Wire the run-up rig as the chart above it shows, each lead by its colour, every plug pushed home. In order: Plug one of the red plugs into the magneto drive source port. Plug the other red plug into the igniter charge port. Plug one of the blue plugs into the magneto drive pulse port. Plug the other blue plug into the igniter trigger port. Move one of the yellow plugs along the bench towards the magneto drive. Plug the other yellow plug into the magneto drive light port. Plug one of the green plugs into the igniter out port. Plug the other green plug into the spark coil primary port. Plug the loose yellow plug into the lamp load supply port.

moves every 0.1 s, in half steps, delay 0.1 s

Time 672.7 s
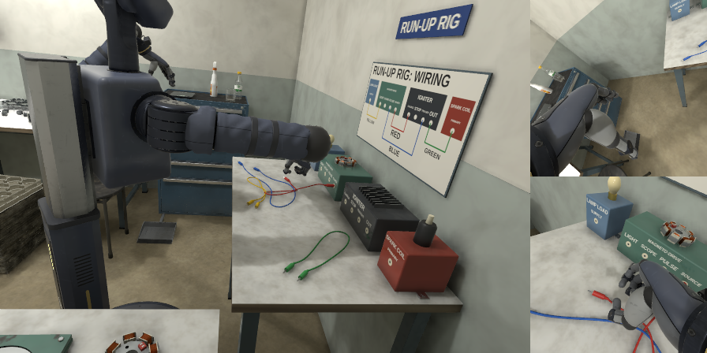C522 R539610537483593532589500546012t518528606i518566608m507543574r490540566l478539560e534548431 L387543595500600500427500432096t515512623i521394624m504394625r487393622l472396602e317548552

R495512510
R491524521
R490530523
R490528523
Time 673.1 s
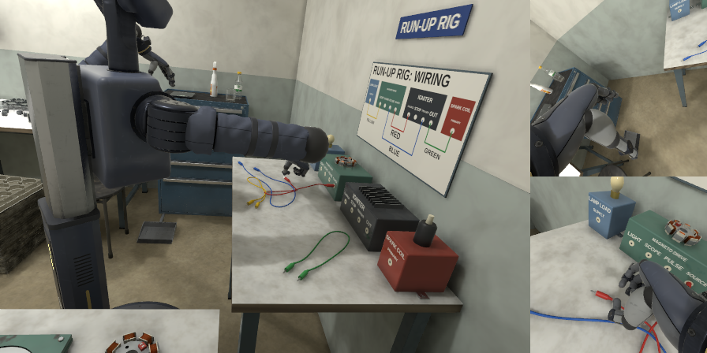C522 R538613539483593532589500546012t518528606i518566608m507543574r490540566l478539560e534550434 L387543595500600500427500432096t515512623i521394624m504394625r487393622l472396602e317548552

R494528517
R495528508
R497522503
R498516501
